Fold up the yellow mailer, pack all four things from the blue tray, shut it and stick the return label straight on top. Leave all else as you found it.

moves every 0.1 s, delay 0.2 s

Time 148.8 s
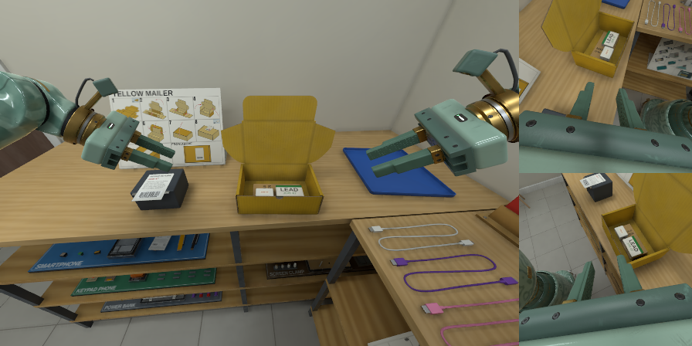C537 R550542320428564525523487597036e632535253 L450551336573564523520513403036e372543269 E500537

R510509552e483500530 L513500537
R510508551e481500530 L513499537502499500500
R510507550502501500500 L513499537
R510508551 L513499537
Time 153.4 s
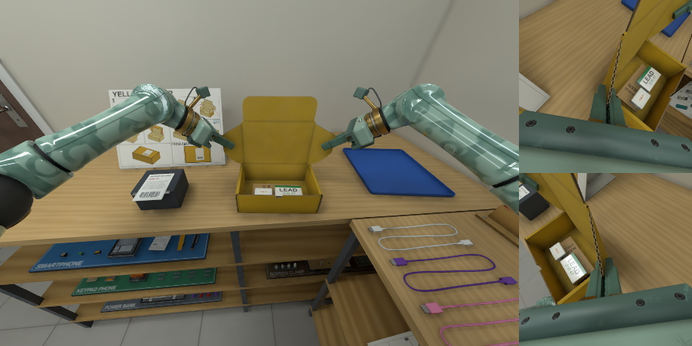C537 R548562370438566542555499584002e611547283 L478562371564566540552501415002e399542295 E500537

R497500495501514500500 L503499495501487500500
R496500495500514500500 L503500495500487500500
R496500495500514500500 L504499496500486500500
R496500496500513500500 L504499496500486500500
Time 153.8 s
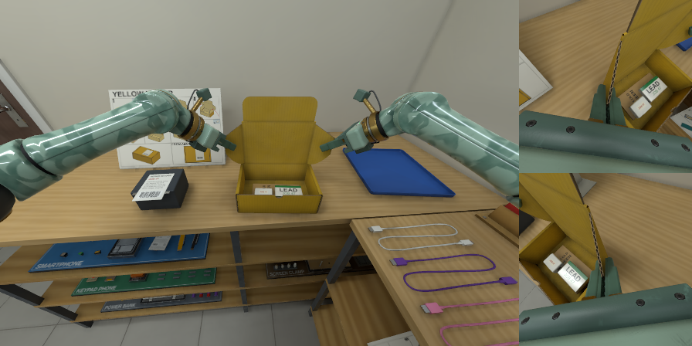C537 R546562368448565555571498570002e615547280 L479562369554565553568502427002e396539294 E500537

R496500496500513500500 L504499496500486500500
R496500496500514500500 L504500496500486499500
R496500496500514500500e499493502 L505500496500486499500
R496500497500513500500 L505500496500486500500
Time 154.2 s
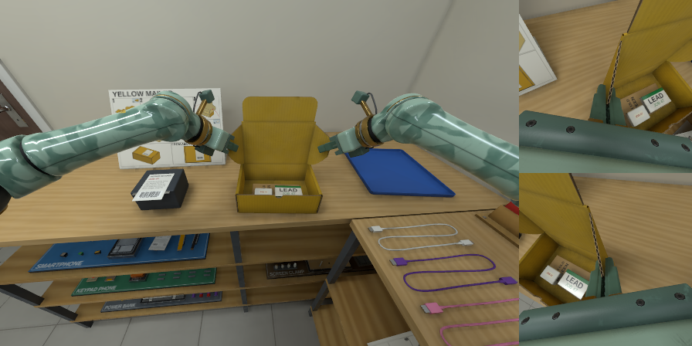C537 R545562366460564565584498553002e615545280 L481562368542564564582502443002e398537295 E500537

R495500497500513500500 L505500497500486500500
R495501497500514501500 L504500497500487500500
R495500497500514501500 L505500497500487499500
R495500498500513501500 L505500497500486499500
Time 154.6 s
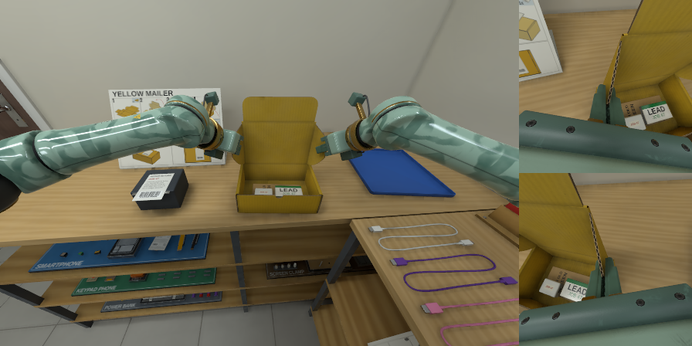C537 R543562365472564572593498537002e614543281 L483562367530564571591502460002e401535296 E500537

R495500498500513501500 L505500498500486499500
R495501497502514501500 L505501497502487499500
R495503495505514501500 L505503495505487499500e516495506
R495504494507514501500 L505504494507486499500
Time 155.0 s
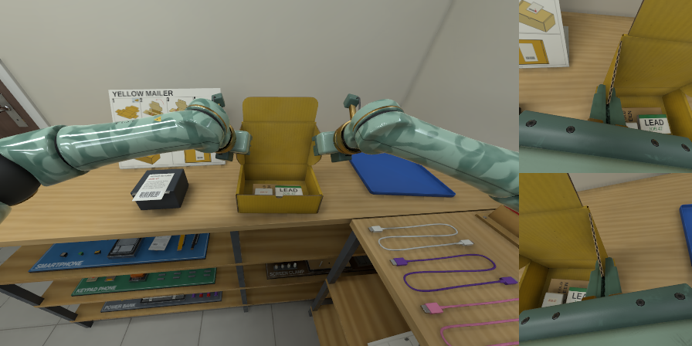C537 R542562365487563577598499518002e610542285 L484562366516563576598501479002e407533299 E500537

R495504494507513502500 L505504493507486498500
R496505494508510502500 L504505493508490498500
R497506493510505501500 L502506493510495499500
R499507493511501500500 L501507493511499500500
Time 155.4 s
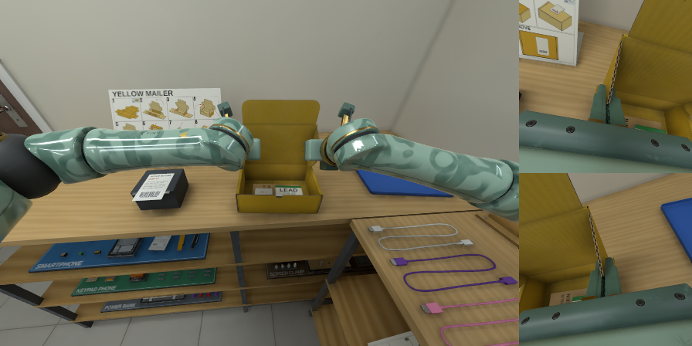C537 R540563362502554584600500497002e606544289 L486563364501554584600500500002e415532302 E500537

R500507493511500500500 L500507493511500500500
R500507493511500500500 L500507493511500500500
R500508493511500500500 L500508494511500500500
R500508493511500500500e503512495 L500508494511500500500
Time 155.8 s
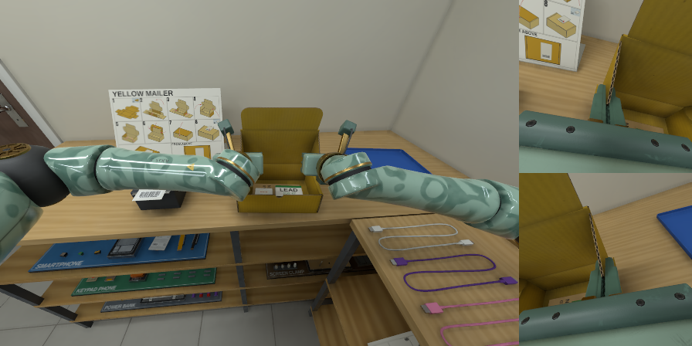C537 R539565360505538592600501495002e606550288 L487565361499538593600499502002e416536303 E500537

R500508493512500500500e503511495 L500509493512500500500
R500507494509500500500e502510496 L500507494509500500500
L500504497504500500500
hold
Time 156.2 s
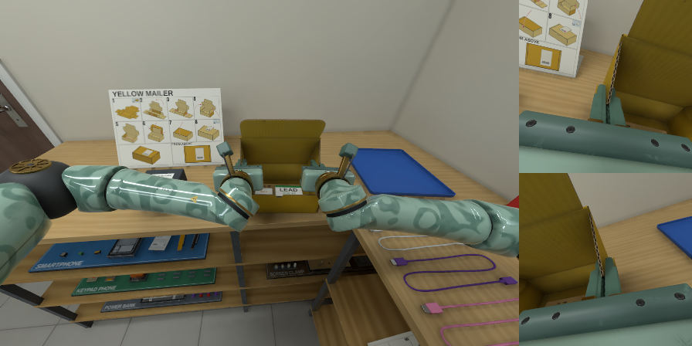C537 R539569357505519598600502495002e607556285 L487569358499519598600498501002e416544303 E500537

R499501499499500500500
hold
hold
R500500499499499500540
R500500499499499500540
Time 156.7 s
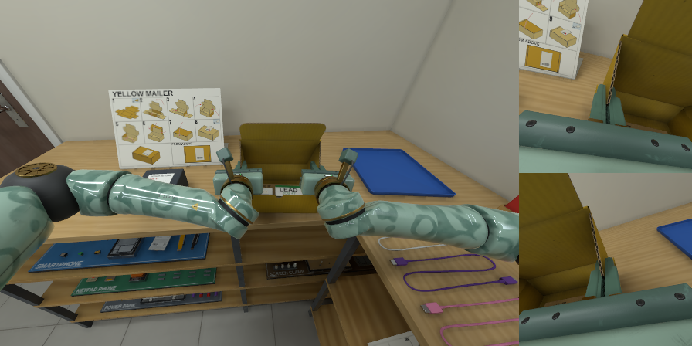C537 R539569357505518598600502495002e607557285 L486569358499518598600498501002e416544303 E500537

R500500500499500500534
hold
R499495490499498499500
R498488472499494497500
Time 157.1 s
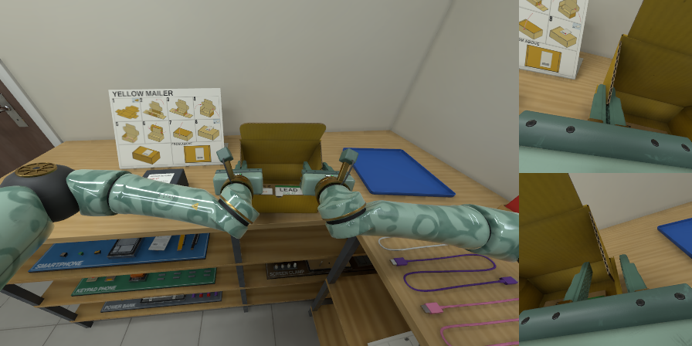C537 R539569357504519598600502495044e607557285 L487569358499518598600498501002e416544303 E500537

R496482466498490495500
R495479475496487492500
R494478486495485490500e518469489
R494478491495484489500
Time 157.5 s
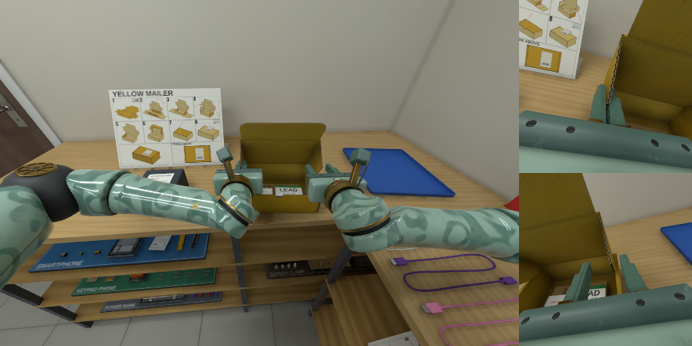C537 R538564347495522598600497506044e611555282 L486569358499518598600498501002e416544303 E500537

R495479492495484490500
R495479493495484490500
R495479493495484490500
R495479492495484490500
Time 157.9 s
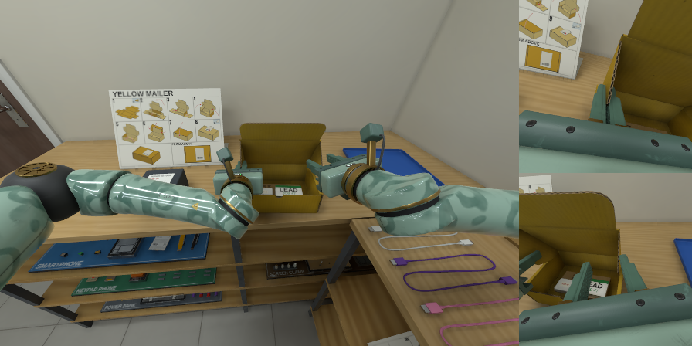C537 R536556343478531592594483529044e618543277 L487569358499518598600498501002e416544303 E500537

R495480492495484489500
R495480492495484489500
R495480492495484490500
R494480493495484490500
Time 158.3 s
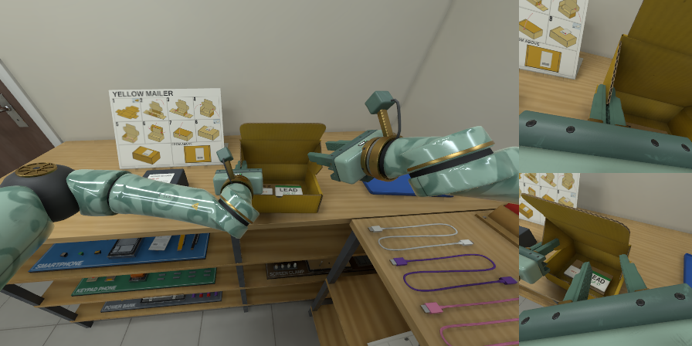C537 R533547340463542583581472551044e622534272 L487569358499518598600498501002e416544303 E500537

R491481496495484490500
R487482500495484489500
R481483506495484489500
R474485513495484490500
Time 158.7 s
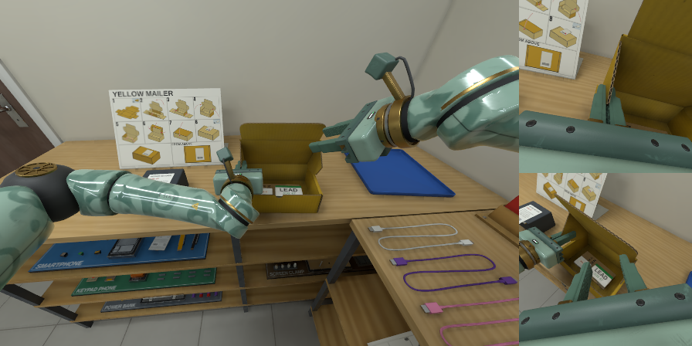C537 R530538338451556567560465572044e621525272 L486569358499518598600498501002e416544303 E500537

R469486518495484490500
R467487520495484490500e461481530
R467487521496484489500
R467487521496484490500
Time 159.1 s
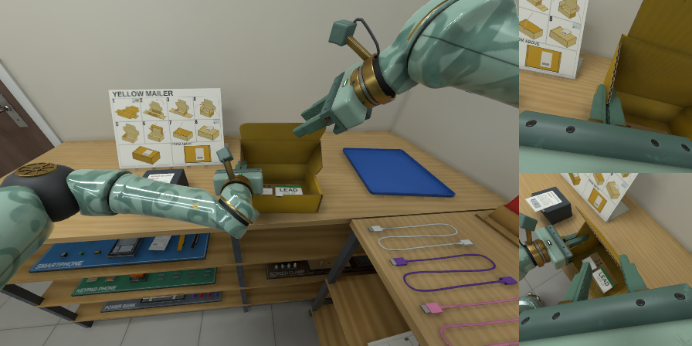C537 R519533344447566553539464585044e612519280 L487569358499518598600498501002e416544303 E500537

R467488521496485490500
R468490523496485490500
R473503524497487491500
R483525524498492495500
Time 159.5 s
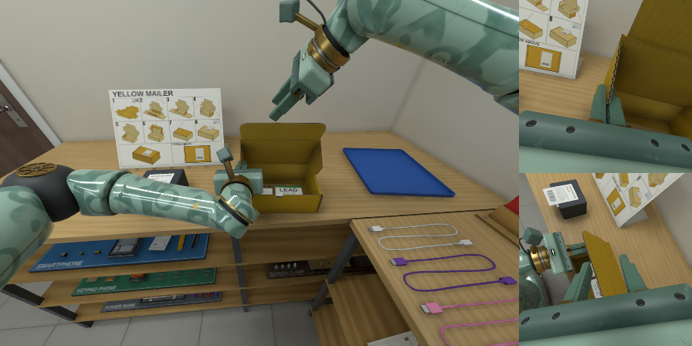C537 R504527354448579533509467594044e585511294 L487569358499518598600498501002e416544303 E500537

R493533516499497498500
R499522501500499499500
R501509488502500500500
R501507484504501500500
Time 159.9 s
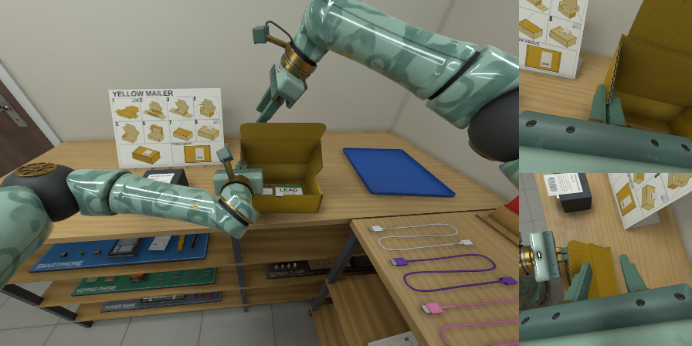C537 R499537360450582526500470595044e576516299 L486569358499518598600498501002e416544302 E500537

R501510484505501500500
R500512485505500500500
R500515488506500500500e516505496
R501516491506500500500e513505497
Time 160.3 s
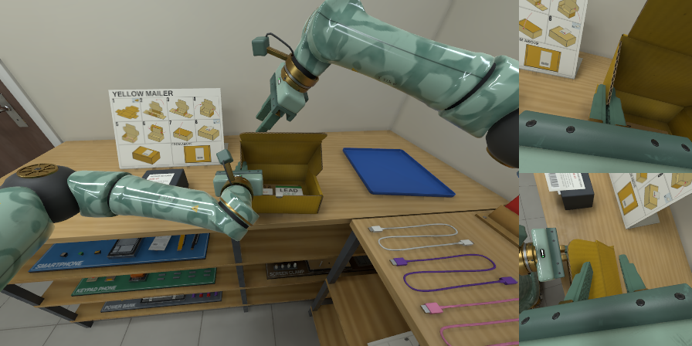C537 R499540354450580533501462593042e584518297 L487570358500518598600498501002e416545303 E500537

R501517494506500499500
R501517496506499499500
R501517499506499499500
R501517502506500499500
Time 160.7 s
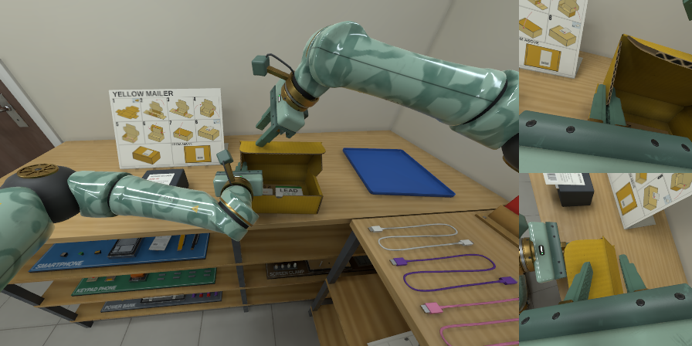C537 R499545352450577540501454589043e588520296 L487570358500518598600498501002e416545303 E500537

R501516504507500499500
R501515506507500500500
R501512506505500500500
hold
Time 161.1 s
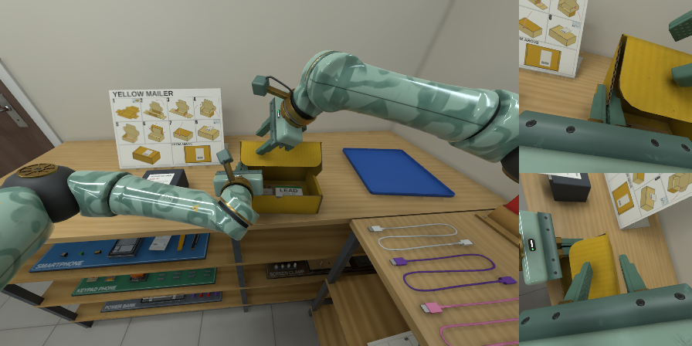C537 R499550353450572547500445584043e590524296 L487570358500519598600498501002e416545303 E500537

hold
hold
hold
L500499499501500500528
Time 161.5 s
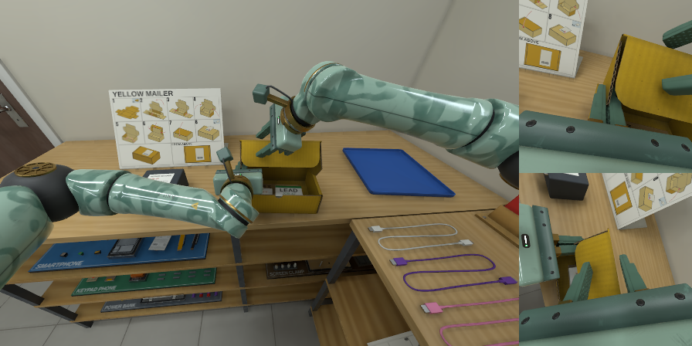C537 R499553354449571549500443582044e591526296 L487569358500520598600498501002e416544303 E500537

hold
hold
hold
L499498490499501502500
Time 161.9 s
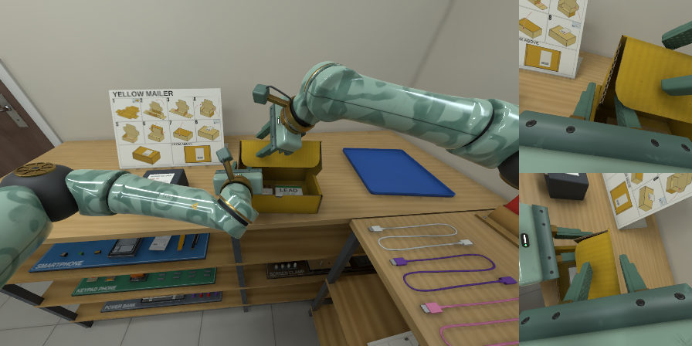C537 R499553354449571549500443582044e591526296 L487569358500519598600498501030e416544303 E500537

L496494471498503503500e491499497
L490491464497505507500e483493495
L483492475496507511500e475482492
R501506498502503498500 L478495488494509514500
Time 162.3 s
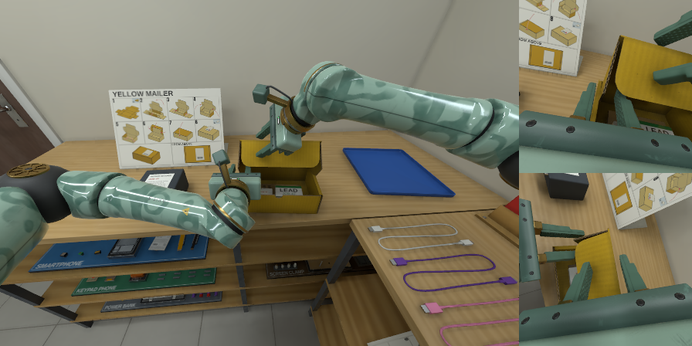C537 R499553354449571549500443582044e591526296 L485568350502521598600501498030e414544302 E500537

R500515493505507495500 L476497495493510515500
R499521489507509492500 L475497497494509515500
R499523488507508492500 L475496497494509515500
R500523489507507492500 L476497498493509515500e472477478
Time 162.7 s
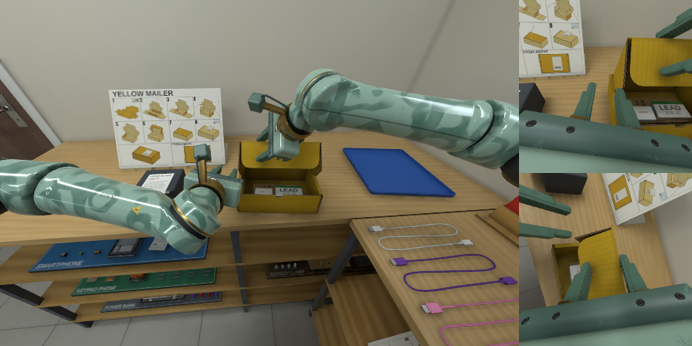C537 R499556352456571555502439579044e591525296 L476565345510530595597520484030e402536297 E500537

R500524490508507492500 L477497498494510516500e475480477
R500524492508507493500 L481497499495509516500e479484480
R500524494506507493500 L487498499497509516500e488488486
R501522496504506494500 L493500501499508517500e495489493
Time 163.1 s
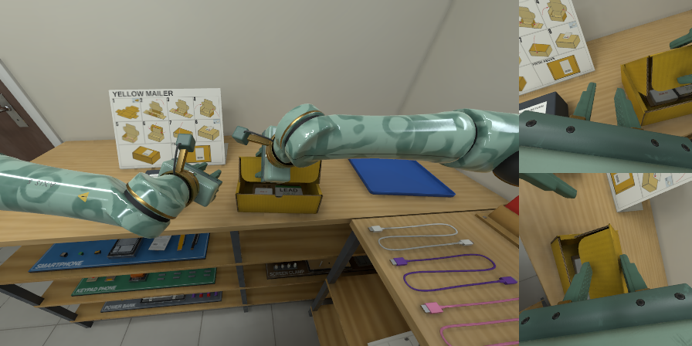C537 R498566347471567568502430571045e586525298 L466564345515541590585541467030e388526286 E500537

R501520497502505495500 L497501502501508518500
R501514498497504497500 L500500503502507515500
R500507498491503498500 L501500502502505512500
R500502499487502498500 L501500502502504509500
